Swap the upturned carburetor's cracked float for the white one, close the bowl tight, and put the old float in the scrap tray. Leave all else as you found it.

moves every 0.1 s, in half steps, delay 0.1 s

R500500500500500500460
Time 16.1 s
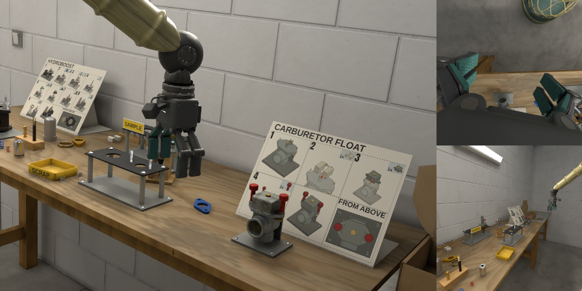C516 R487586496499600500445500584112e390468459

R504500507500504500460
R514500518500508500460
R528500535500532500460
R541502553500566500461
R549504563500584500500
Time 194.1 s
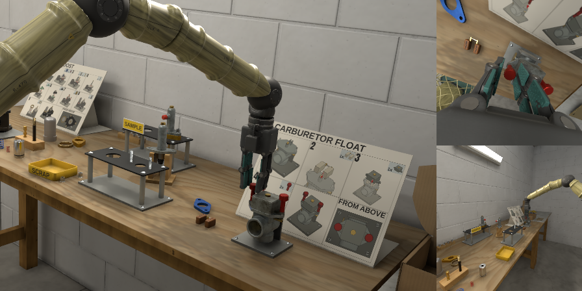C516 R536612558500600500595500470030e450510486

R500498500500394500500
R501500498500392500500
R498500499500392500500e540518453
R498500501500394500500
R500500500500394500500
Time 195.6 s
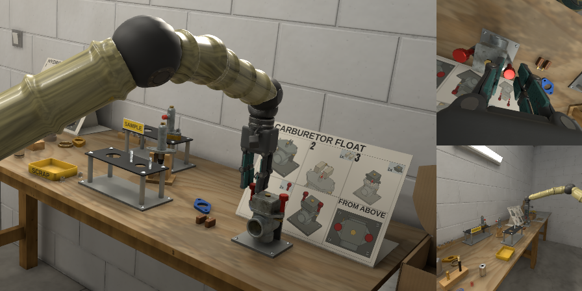C516 R536612558500600500411500545030e476526457

R499500502500394500500
R501502498500394500500
R500500500501392498500e519528483
R498500501500392500500
R500500500500394500500
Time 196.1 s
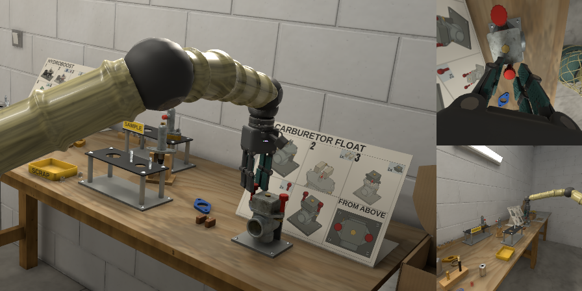C516 R536612558500600500416500446030e482534452

R500500500500396500500e516528488
R498500499500398500500
R500500500501398498500e513526489
R498500499501398498500
R498500501500398500500e512524493
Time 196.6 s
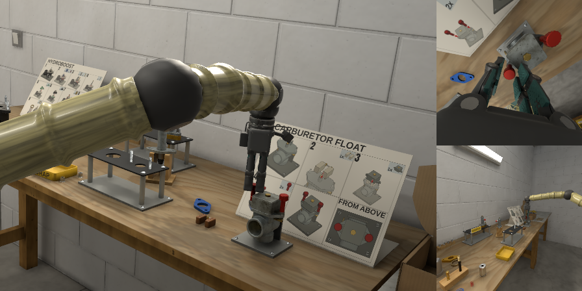C516 R536612558500600500499500400030e486541449

R499498502498398499500
R500500500498400499500e510524494
R500500500500406500500
R500500500500442500500
R499498502500480500500
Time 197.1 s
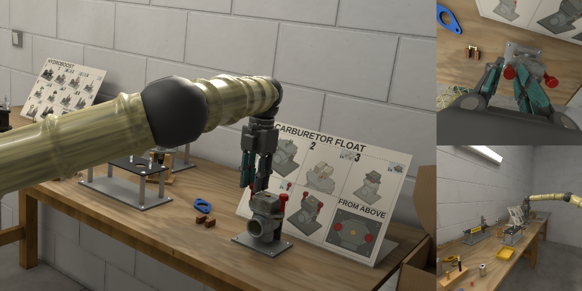C516 R536612558500600500581500441030e488547448

hold
R498500501500500500479
hold
hold
hold
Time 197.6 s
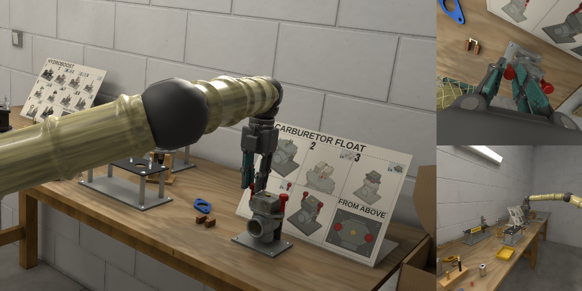C516 R536612558500600500586500449019e488548448

R498498499500508500500
R498498499500544500500
R498498499500582500500e494486500
R498498501500598500500
R498498501500602500500
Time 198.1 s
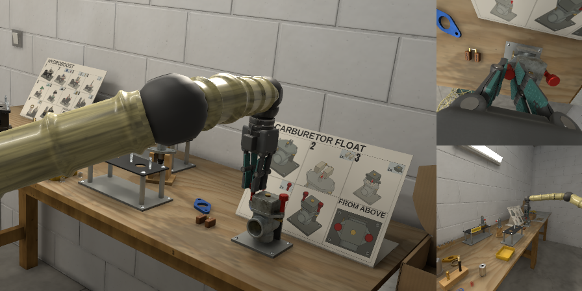C516 R536612558500600500565500424018e488546448

R498498501500602500500e490480506
R498498501500602500500
R498498501502602501500
R498498501502602501500e487474509
R498498501500604500500
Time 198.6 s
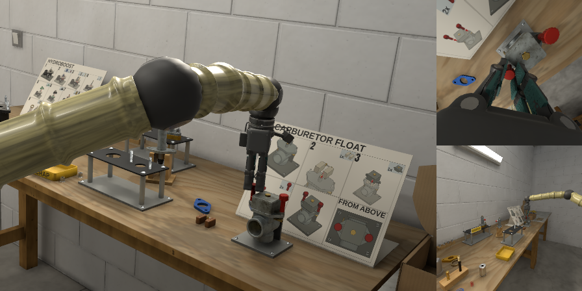C516 R536612558500600500473500404018e484539450

R498498501500606500500e487478511
R498498501500606500500
R498498501502606501500
R498498501502608501500e483472516
R499498504500608500500
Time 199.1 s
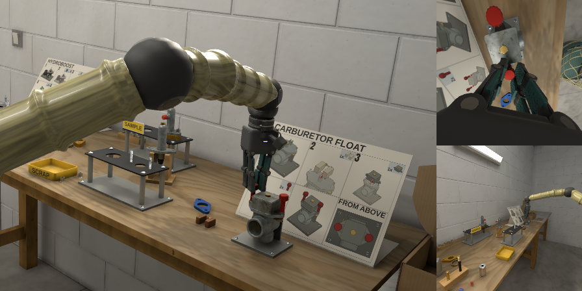C516 R536612558500600500404500471018e480532453

R499498504499606502500
R499498504500606500500e480474519
R499498504500608500500
R499498502502608501500
R499498504500606500500e474474526
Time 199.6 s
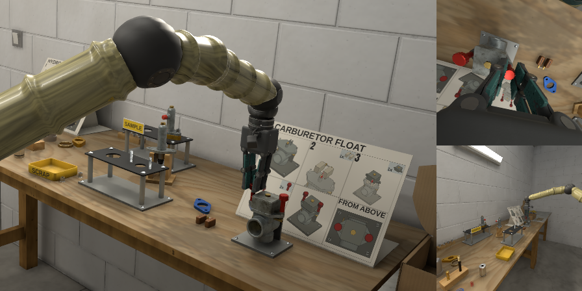C516 R536612558500600500426500567018e474524459

R499498504500606500500
R499498504500608500500
R499498502500608500500e468476533
R499498502500606500500
R499498502500606500500
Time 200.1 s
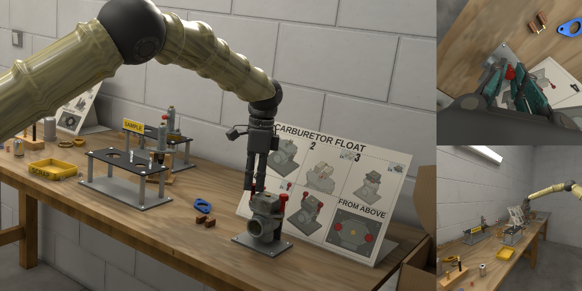C516 R536612558500600500520500598018e467517467

R499498502500606500500e467478537
R499498502500608500500
R499498502500608500500
R499498502500606500500e464486542
R499498502500606500500
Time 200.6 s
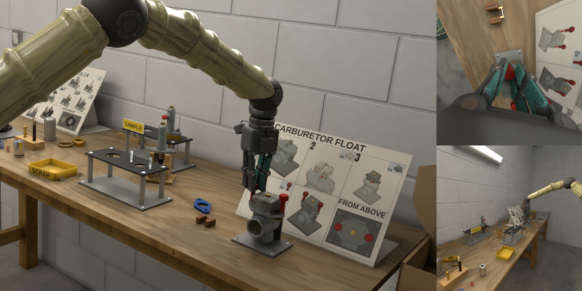C516 R536612558499600500594501534018e457512478

R499498502500608500500
R498498501498608499500e462494548
R498498501498606499500
R498498501500578500500
R498498501500534500500
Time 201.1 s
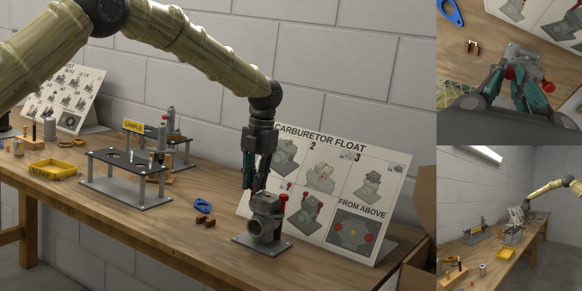C516 R536612558500600501578501437018e447510490

hold
hold
R498498501500498500512
hold
hold
